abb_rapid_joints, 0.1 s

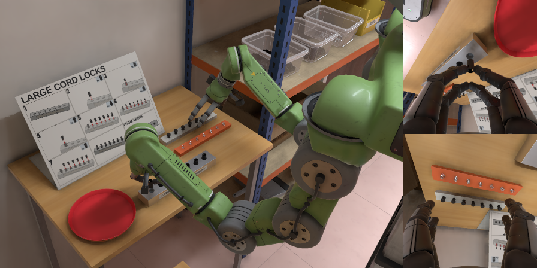R joints -1 -2 47 79 136 126 43, 591 -186 105, 39 2 -92, -6 100 0, 126, tips 18 -74 147, 18 74 147, -18 74 147, -18 -74 147. L joints 7 5 28 90 152 139 -15, 554 152 82, 25 -38 -89, 83 56 0, 8, tips 19 13 146, 18 -11 146, -18 -7 146, -18 4 147. Torso joints 671. Base. Camera -24 780 943, 42 -64 -64, -81 -58 4
T_ROB_R: MoveAbsJ [-0.8,-2.0,47.3,78.9,136.1,126.5,43.1], vmax, fine, tool0;
T_ROB_R: g_MoveTo 126.1;
T_ROB_R: Set_thumb [18.4,-73.8,146.7];
T_ROB_R: Set_index [18.4,73.6,146.7];
T_ROB_R: Set_middle [-18.4,73.6,146.7];
T_ROB_R: Set_ring [-18.4,-73.6,146.7];
T_ROB_L: MoveAbsJ [7.0,5.1,27.9,90.5,152.1,139.4,-15.2], vmax, fine, tool0;
T_ROB_L: g_MoveTo 8.3;
T_ROB_L: Set_thumb [18.7,13.4,146.1];
T_ROB_L: Set_index [18.4,-10.9,146.0];
T_ROB_L: Set_middle [-18.4,-6.8,145.9];
T_ROB_L: Set_ring [-18.4,3.9,146.6];
Set_torso [670.8];
Set_base [0.0,0.0,0.0];

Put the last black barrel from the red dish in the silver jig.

T_ROB_L: MoveAbsJ [6.9,5.1,27.8,90.3,152.0,139.1,-15.3], vmax, fine, tool0;
T_ROB_L: g_MoveTo 0.0;
T_ROB_L: Set_thumb [18.8,3.7,141.4];
T_ROB_L: Set_index [20.4,4.1,138.9];
T_ROB_L: Set_middle [-18.4,8.5,137.8];
T_ROB_L: Set_ring [-18.4,-12.9,138.2];
Set_base [-0.1,-0.1,0.0];
